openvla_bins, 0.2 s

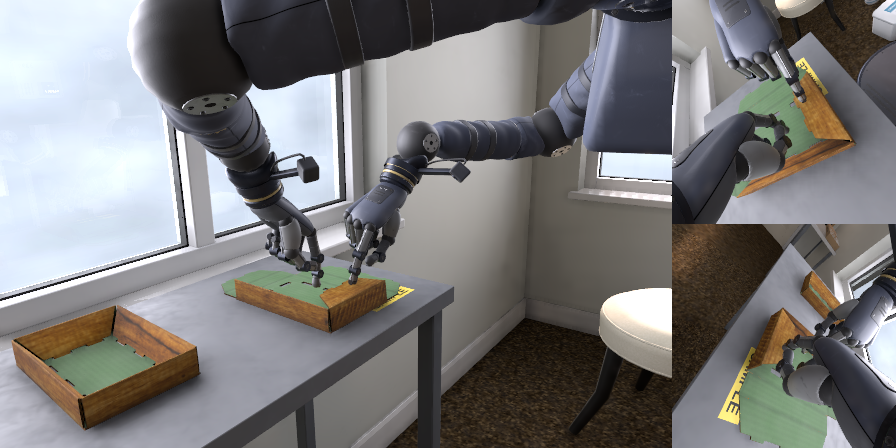R 62 70 855, -6 94 33, -72 19 -67, 0, tips 33 78 95, 29 110 121, 5 40 64, -10 37 59, -22 38 55. L -70 87 782, -9 99 8, -57 2 -82, 0, tips 33 -78 95, 29 -97 125, 5 -40 64, -10 -37 59, -22 -38 54. Camera 1115, -4 -97 -25

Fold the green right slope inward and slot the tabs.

128 128 128 127 128 128 0 128 128 128 128 128 128 128 128 128 128 128 128 128 128 128 138 124 109 136 128 128 0 128 128 128 128 125 127 128 128 128 128 128 128 128 128 128
